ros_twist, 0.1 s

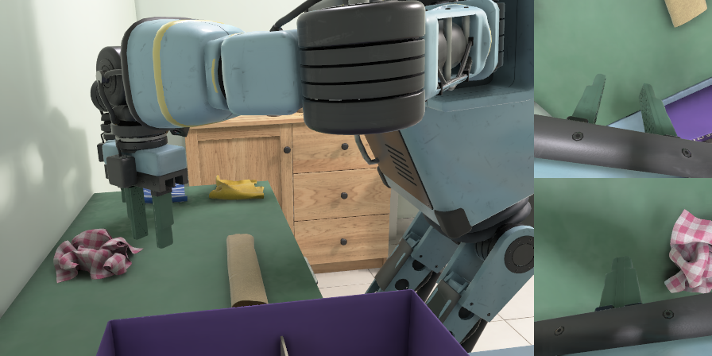R 591 -71 860, -1 8 -100, -9 99 8, 0. L 493 278 914, 1 0 -100, -72 70 -1, 41. Base. Camera 396 865 1153, -10 -95 -28, -99 11 -4

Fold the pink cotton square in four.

right_twist: {linear: {x: -0.016, y: 0.044, z: 0.004}, angular: {x: -0.05, y: 0.00, z: -0.58}}
right_gripper: {position: 0.009}
left_twist: {linear: {x: 0.000, y: 0.000, z: 0.000}, angular: {x: 0.00, y: 0.00, z: 0.00}}
left_gripper: {position: 0.041}
cmd_vel: {linear: {x: 0.000, y: 0.000}, angular: {z: 0.00}}
